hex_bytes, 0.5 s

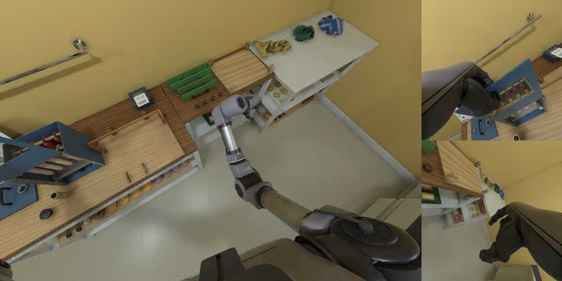R 209 612 400, 47 88 -7, 40 -14 90, 40, tips 15 9 124, 24 84 126, 5 44 74, -11 40 66, -27 38 59. L -724 359 94, 2 100 6, 53 4 -85, 21, tips 15 -29 124, 22 -65 125, 5 -65 125, -12 -43 56, -28 -40 51. Base. Camera 838, 0 93 36, 100 0 0

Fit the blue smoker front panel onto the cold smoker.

80080080080080080095280080080080080080080080080080080080080080080084880587E8047A5809F04800800800800800800800800800800800800800800800800800800
